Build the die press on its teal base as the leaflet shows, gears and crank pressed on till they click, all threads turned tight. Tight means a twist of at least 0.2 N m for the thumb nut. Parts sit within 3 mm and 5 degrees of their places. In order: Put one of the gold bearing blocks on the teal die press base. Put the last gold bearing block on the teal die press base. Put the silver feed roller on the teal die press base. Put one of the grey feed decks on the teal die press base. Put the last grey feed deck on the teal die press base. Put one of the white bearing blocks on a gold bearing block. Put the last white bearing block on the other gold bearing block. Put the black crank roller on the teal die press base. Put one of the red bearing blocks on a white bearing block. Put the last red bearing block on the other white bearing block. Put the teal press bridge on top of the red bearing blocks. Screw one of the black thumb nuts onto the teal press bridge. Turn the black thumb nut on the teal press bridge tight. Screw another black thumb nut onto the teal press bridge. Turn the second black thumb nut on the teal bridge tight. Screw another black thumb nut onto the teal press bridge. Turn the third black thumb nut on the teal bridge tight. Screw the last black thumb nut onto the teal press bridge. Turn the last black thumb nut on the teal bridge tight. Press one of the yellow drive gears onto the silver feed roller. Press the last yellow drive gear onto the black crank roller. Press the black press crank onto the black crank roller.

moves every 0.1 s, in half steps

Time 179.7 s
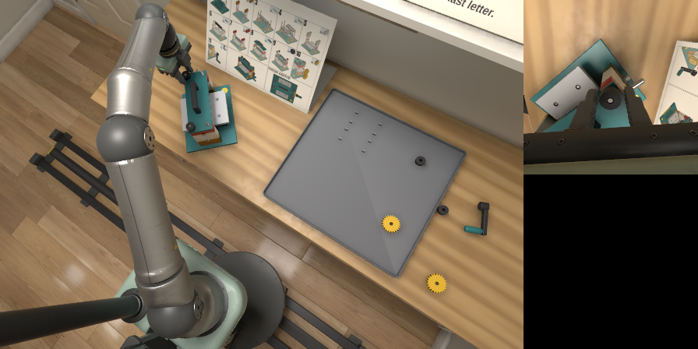C571 R414709395500600500531500595035e421629307

R500500500500388500500
R498500500500386500500e517502502
R500500500500386500500
R500500500500394500500
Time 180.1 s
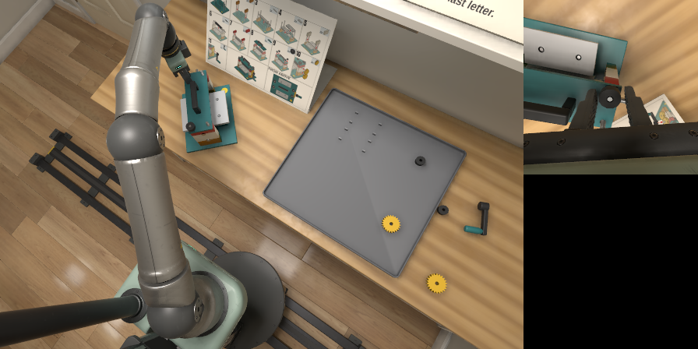C571 R414708395500600500447500585035e426630308

R500500500500436500500
R500500500500478500500
hold
hold
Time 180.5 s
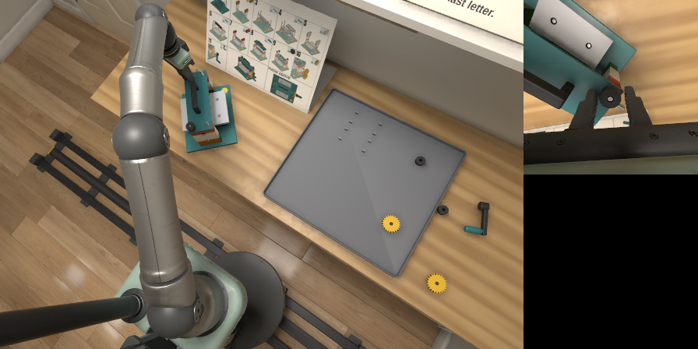C571 R414708395501600500425501566035e428630308

R500500500500502502481
hold
R500500500500500500500
hold
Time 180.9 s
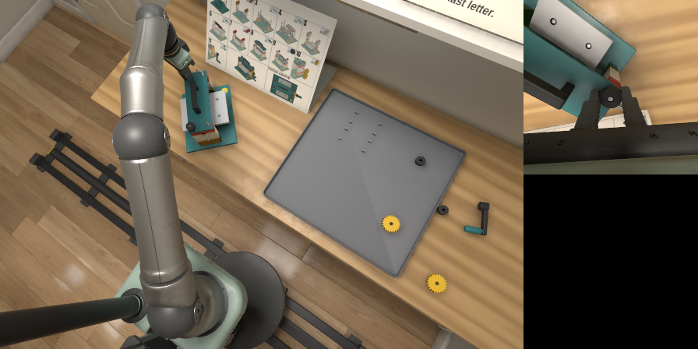C571 R414708395500600500425500566026e428630308

R500500500500508500500
R500500500500544500500
R500500500500582500500
R500500500500600500500
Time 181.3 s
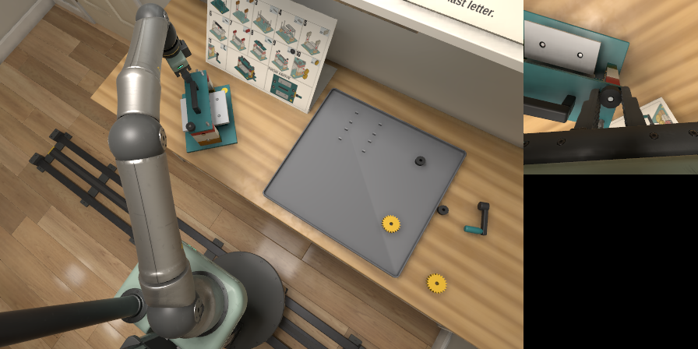C571 R414708395500600500460500592026e426629308

R500500500500602500500
R498500502500602500500
R498500502500602498500e471502498
R498500502500602498500
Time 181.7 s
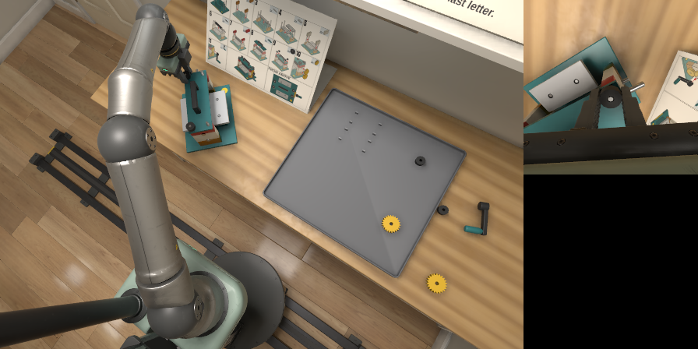C571 R414708395500600500537500593026e421629307

R498500502500602500500
R500500502500602500500
R500500502500602500500
R500500502500602500500
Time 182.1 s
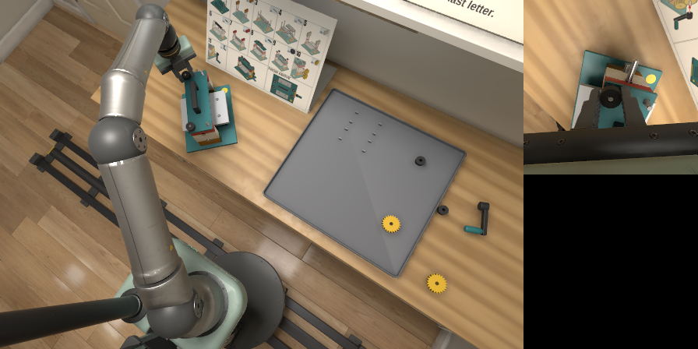C571 R414709395500600500592500539026e417629307

R501500504500604500500
R501500504500602500500
R501500504500602498500e471510500
R501500504502602498500
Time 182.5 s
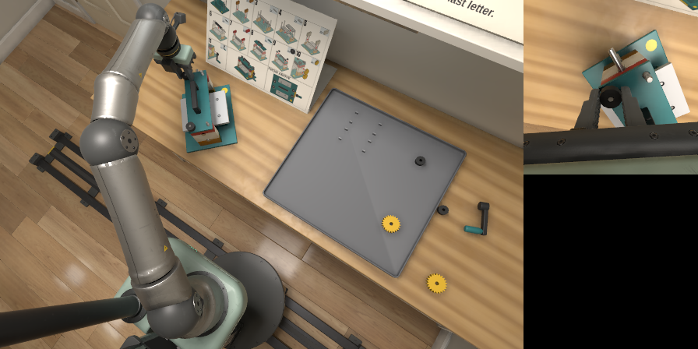C571 R414709395500600499593500462026e412631307

R501500504502602498500
R503500503502602498500
R503498503500604498500
R503498503500604498500
